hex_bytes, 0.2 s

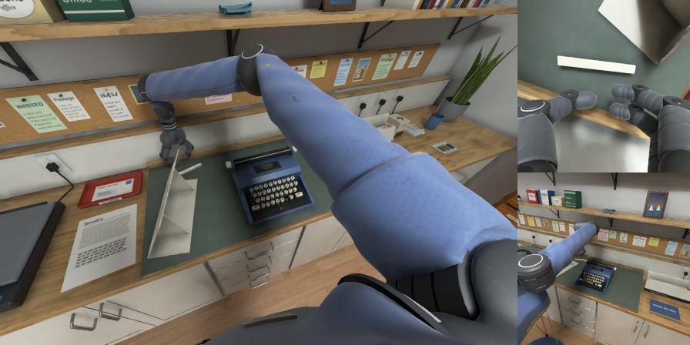R -396 610 694, -4 100 -4, -74 -6 -67, 19, tips 0 -21 159, 15 20 160, -15 20 160. Base. Head -20 45. Camera 682, 0 71 70, 100 0 0

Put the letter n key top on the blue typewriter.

76A9048498527F699FE00800800800800800800800800800800800800800800
